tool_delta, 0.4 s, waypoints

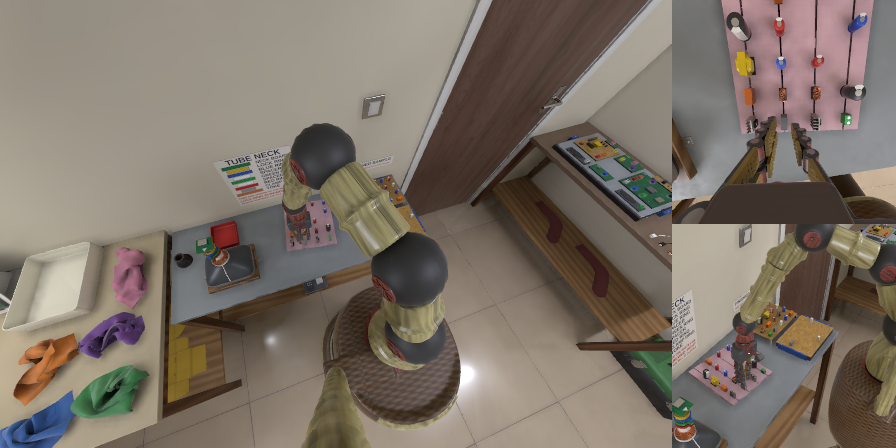R -143 921 439, 0 100 0, 98 0 17, 23. Camera 998, 0 88 48, 100 0 0

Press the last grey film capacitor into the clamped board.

R500500532500500500500
